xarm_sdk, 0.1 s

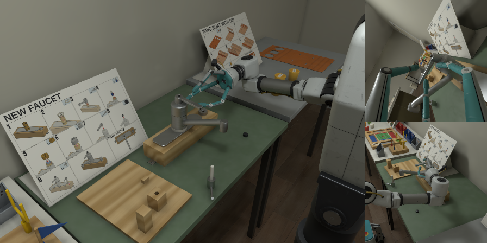R 533 -206 204, 14 99 -11, 2 -11 -99, 52, tips 0 -28 199, 34 21 200, -25 15 199. Base. Camera -18 521 718, 53 -64 -56, -77 -64 0
arm.set_servo_cartesian([532.7, -206.1, 204.1, -96.1, -1.8, -7.6])
arm.set_gripper_position(253)
arm.move_thumb(0.0, -28.4, 199.2)
arm.move_index(34.2, 20.6, 200.3)
arm.move_middle(-25.0, 14.5, 199.4)
base.move(0.0, 0.0, 0.0)

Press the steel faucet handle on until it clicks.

arm.set_servo_cartesian([534.6, -204.9, 214.4, -107.2, -6.3, -5.8])
arm.set_gripper_position(221)
arm.move_thumb(0.0, -28.1, 198.8)
arm.move_index(25.2, 14.6, 199.3)
arm.move_middle(-25.1, 14.9, 199.0)
base.move(0.0, 0.1, 0.0)
